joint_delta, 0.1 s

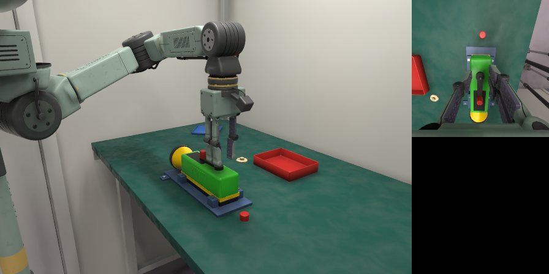R joints -6 109 79 111 69 93 -2, 488 -353 125, 0 0 -100, -96 28 0, 35. Torso joints 601. Base. Camera -29 -739 376, 73 61 -31, 64 -77 -2

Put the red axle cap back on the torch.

R568497530461514488488498 B500500500
